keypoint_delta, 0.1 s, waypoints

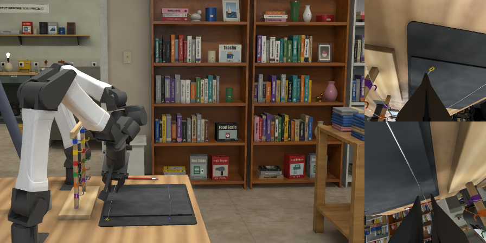R -211 439 1559, -11 70 71, -99 -11 -4, 18. L -213 421 1708, 1 91 -42, 100 0 2, 0. Camera 1303, 0 14 99, 100 0 0

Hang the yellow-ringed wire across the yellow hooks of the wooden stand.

R498499500497500499510503500 L499500500503500500503501500
